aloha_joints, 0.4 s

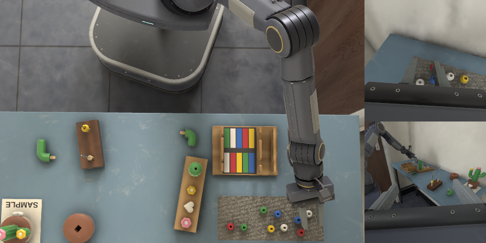R joints 92 12 48 102 50 97 50, 356 -315 277, 34 93 -11, 94 -33 11, 110. L joints 43 38 -2 77 122 6 39, 568 669 63, 71 43 -56, 53 -85 1, 31. Torso joints 391. Base. Camera 604 321 1434, -12 -5 -99, -33 94 0
[0.757, 0.668, -0.036, 1.341, 2.128, 0.098, 0.688, 0.28, 1.603, 0.206, 0.841, 1.788, 0.880, 1.701, 0.868, 1.00, 0.391, 0.000, 0.000, 0.000]

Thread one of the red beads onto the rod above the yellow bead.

[1.051, 0.758, 0.476, 1.286, 1.851, -0.051, 0.616, 0.28, 1.603, 0.208, 0.841, 1.787, 0.879, 1.700, 0.869, 1.00, 0.391, 0.000, 0.000, 0.000]
